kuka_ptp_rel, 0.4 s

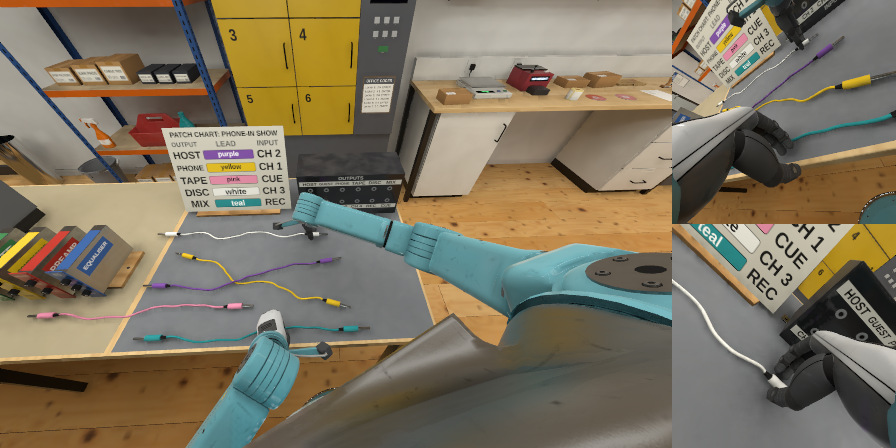R joints 45 21 -53 78 11 -79 70, 566 -187 878, -3 1 -100, 90 -44 -3, 24, tips 15 28 125, 24 66 126, 6 66 126. L joints 10 9 -62 119 -20 -98 58, 295 7 883, -6 0 -100, -100 0 6, 24, tips 15 -28 124, 24 -67 126, 7 -66 125. Torso joints 396. Base. Head -28 48. Camera 110 -37 1451, 59 -31 -75, -47 -88 0

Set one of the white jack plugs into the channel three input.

R: PTP_REL {A1 -0.14, A2 -0.36, A3 -0.07, A4 -1.03, A5 -0.27, A6 0.82, A7 0.03}
R: GRIP(23.8)
L: PTP_REL {A1 0.05, A2 -0.03, A3 0.05, A4 -0.08, A5 0.07, A6 0.02, A7 -0.03}
L: GRIP(24.1)
